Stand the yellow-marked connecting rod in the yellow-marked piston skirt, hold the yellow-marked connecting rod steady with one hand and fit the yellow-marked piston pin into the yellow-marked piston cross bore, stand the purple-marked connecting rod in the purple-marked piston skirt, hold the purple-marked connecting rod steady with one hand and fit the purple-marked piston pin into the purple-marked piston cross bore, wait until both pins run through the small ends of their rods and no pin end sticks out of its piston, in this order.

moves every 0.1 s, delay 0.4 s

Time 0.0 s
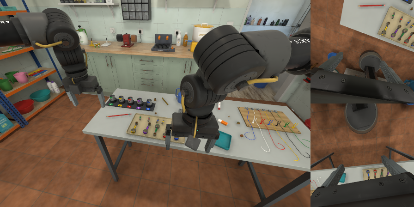C538 R524589307500600500400500508110e584514310 L429585356500600500600500492110e391511309

hold
B500500503
B500500510
B500500520
L498500499 B500500531
B500500540
R498500500 B500500550
B500500558
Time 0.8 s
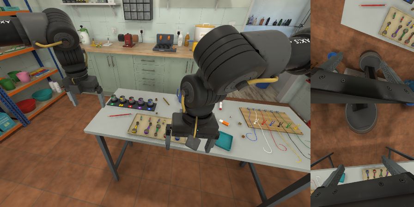C538 R524589307500600500400500508110e585514309 L429585356500600500600500492110e391511310

L499500499 B500500565
B500500570
R499499499 B500500577
B500500580
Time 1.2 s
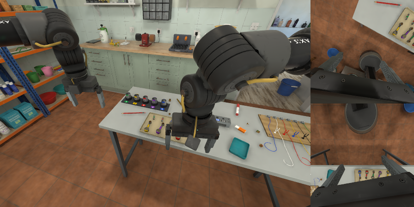C538 R524589307500600500400500508110e586514308 L429585356500600500600500492110e393511311

B500500583
B500500585
L500499499 B500500585
B500500584
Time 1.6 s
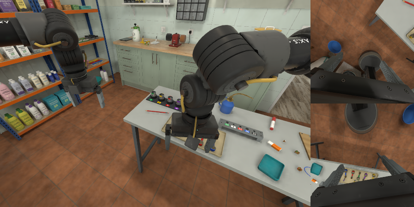C538 R524589307500600500400500508110e587514307 L428585356500600500600500492110e393511312

B500500581
B500500576
B500500571
L501500500 B500500565
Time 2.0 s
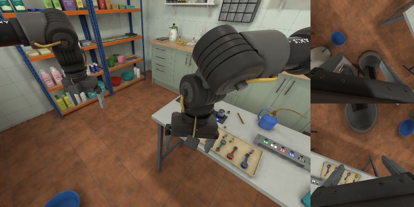C538 R524589307500600500400500508110e587514307 L428585356500600500600500492110e393511312

B500500558
R501500500 L501500500 B500500549
B500500540
L502499500 B500500531
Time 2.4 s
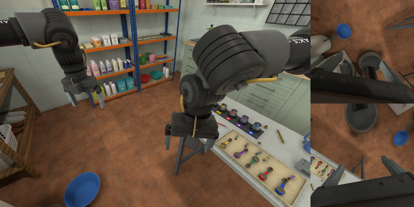C538 R524589307500600500400500508110e584514310 L428585356500600500600500492110e391511308

B500500520
B500500511
R502500499 L502500501
hold
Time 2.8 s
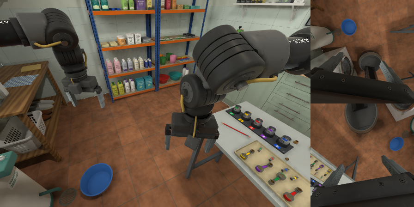C538 R524589307500600500400500508110e585514309 L429585356500600500600500492110e392511310

hold
hold
hold
hold
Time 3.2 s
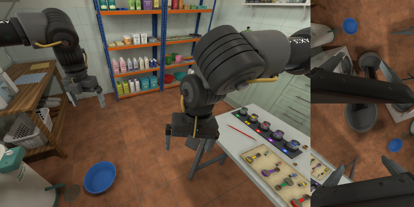C538 R524589307500600500400500508110e584514310 L429585356500600500600500492110e391511309

B503500500
B510500500
B520500500
B530500500
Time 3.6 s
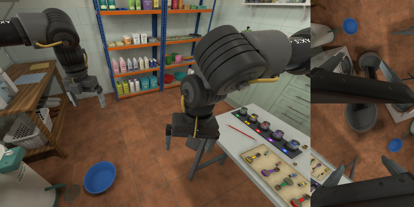C538 R524589307500600500400500508110e584514310 L429585356500600500600500492110e391511309

B539500500
B547500500
B553500500
B560500500
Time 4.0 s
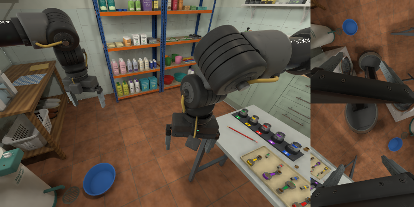C537 R524589307500600500400500508110e584514310 L429585357500600500600500492110e391511309

B565500500
B569500500
B572500500
B572500500
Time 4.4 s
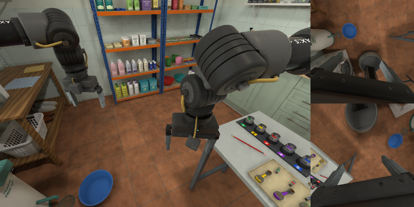C537 R524589307500600500400500508110e584514307 L429585356500600500600500492110e391511306

B572500500
B571500500
B567500500
B564500500
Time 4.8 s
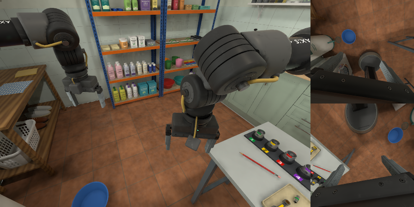C538 R524589307500600500400500508110e584514306 L429585356500600500600500492110e391511305

B557500500
B551500499
B542500499
B535500500
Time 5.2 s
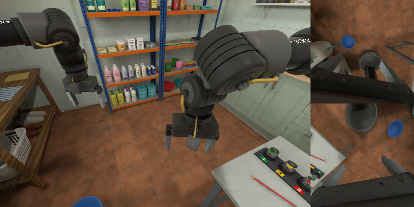C538 R524589307500600500400500508110e584514306 L429585356500600500600500492110e391511305

B525500500
B516500500
hold
B501500495
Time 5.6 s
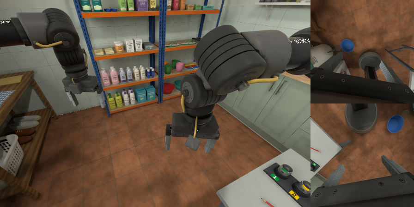C538 R524589307500600500400500508110e584514308 L429586356500600500600500492110e391511307

B499500487
B499500477
L502500502 B500500468
B500500460
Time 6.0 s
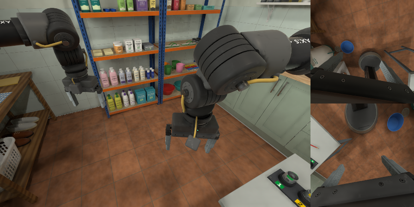C538 R524589307500600500400500508110e584514309 L429586356500600499600500492110e391511308

R502500500 L502500501 B500500452
B500500445
R501499498 L501499498 B500500437
L502499500 B500500432
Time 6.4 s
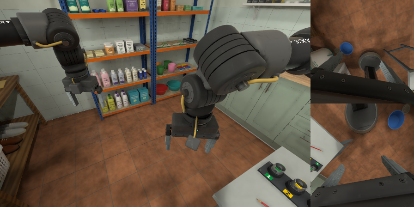C538 R524589307500600500400500508110e583514311 L429585356500600500600500492110e390511307

B500500425
B500500421
L501500499 B500500418
R501500499 B500500417
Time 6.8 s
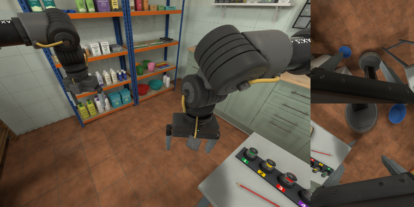C537 R524589307500600500400500508110e582514312 L429585356500600500600500492110e389511307

B500500414
B500500414
L501500500 B500500414
B500500417
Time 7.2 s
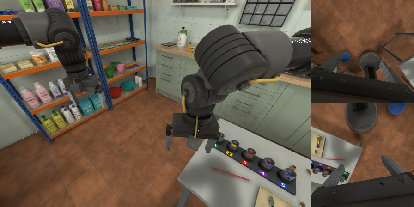C538 R524589307500600500400500508110e582514312 L429585356500600500600500492110e389511306

B500500418
B500500422
B500500426
B500500432
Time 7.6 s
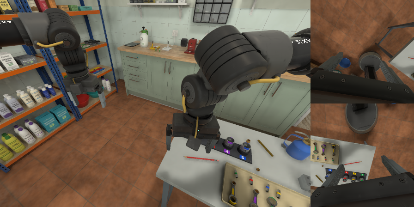C538 R524589307500600500400500508110e582514312 L429585356500600500600500492110e389511306

B500500437
B500500445
L498499499 B500500453
B500500461
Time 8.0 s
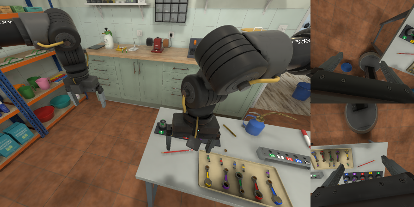C538 R524589307500600500400500508110e582514312 L429585356500600500600500492110e389511306

B500500470
R498499500 B500500478
B500500487
R498500500 L498500499
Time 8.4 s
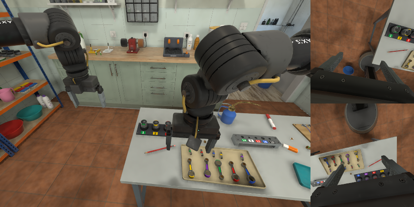C538 R524589307500600500400500508110e585514310 L429585356500600500600500492110e391511309

hold
hold
L500500500
hold
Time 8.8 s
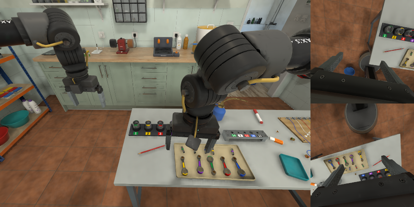C538 R524589307500600500400500508110e584514310 L429585356500600500600500492110e391511309

hold
R500501500 L500501500
R500506500e500507500 L500506500e500507500
R500515500e500515500 L499515500e500515500
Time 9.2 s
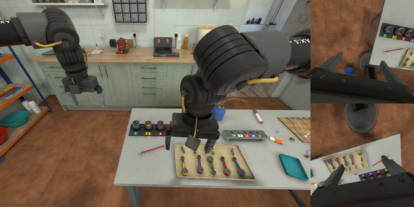C538 R524589307500600500400500508110e584514310 L429585356500600500600500492110e391511309

R500523500e500523500 L500523500e499522500
R500528500e500526502 L500528500e499526501
R500527500e500526502 L500527500e499526501
R500524500e500523500 L500524500e499523500
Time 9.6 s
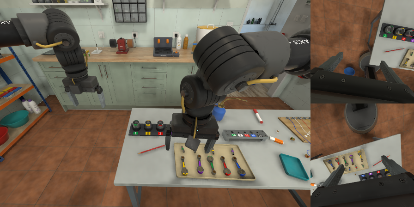C537 R524590307500600500400500508110e584514310 L429585356500600500600500492110e391510309

R500521500e500522500 L500521500e500521499
R500521499e500522500 L501520499e500522500
R500517499e500519498 L501517499e501520499
R500510500e501512497 L500510500e500512498
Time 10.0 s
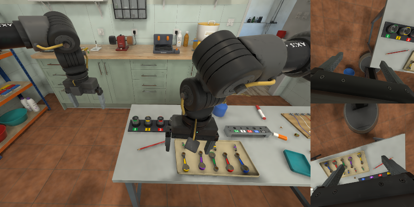C538 R524591307500600500400500508110e584514310 L429587356500600500600500492110e391511309

hold
hold
hold
hold
